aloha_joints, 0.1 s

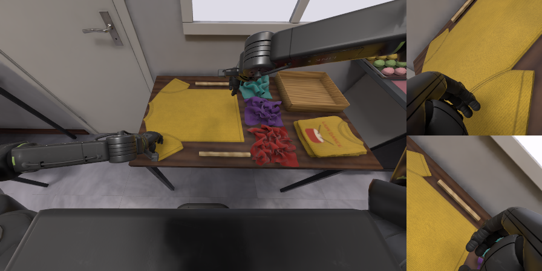R joints 125 35 -125 116 -109 58 -94, 524 -107 975, 0 0 -100, 100 2 0, 19, tips 13 27 103, 18 56 104, 3 60 104, -10 63 102, -23 65 92. L joints 66 69 -98 142 24 -67 77, 377 189 807, -1 0 -100, -98 18 1, 39, tips 12 -14 104, 18 -65 105, 3 -66 105, -10 -67 102, -23 -68 92. Torso joints 655. Base. Head 0 58. Camera 122 1 1310, 53 0 -85, 0 -100 0
[1.153, 1.208, -1.710, 2.482, 0.416, -1.169, 1.345, 0.48, 0.012, -0.014, 0.104, 0.018, -0.065, 0.105, 0.003, -0.066, 0.105, -0.010, -0.067, 0.102, -0.023, -0.068, 0.092, 2.188, 0.605, -2.183, 2.024, -1.910, 1.012, -1.634, 0.24, 0.013, 0.027, 0.103, 0.018, 0.056, 0.104, 0.003, 0.060, 0.104, -0.010, 0.063, 0.102, -0.023, 0.065, 0.092, 0.655, 0.000, 0.000, 0.000, 0.002, 1.011]

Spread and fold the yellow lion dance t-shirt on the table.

[1.145, 1.202, -1.714, 2.476, 0.403, -1.167, 1.351, 0.50, 0.012, -0.013, 0.104, 0.018, -0.066, 0.105, 0.003, -0.066, 0.105, -0.010, -0.066, 0.102, -0.023, -0.068, 0.092, 2.089, 0.701, -2.228, 2.147, -2.119, 1.023, -1.526, 0.40, 0.013, 0.017, 0.104, 0.018, 0.061, 0.105, 0.003, 0.062, 0.105, -0.010, 0.062, 0.102, -0.023, 0.065, 0.092, 0.654, 0.000, 0.000, 0.000, 0.003, 1.010]
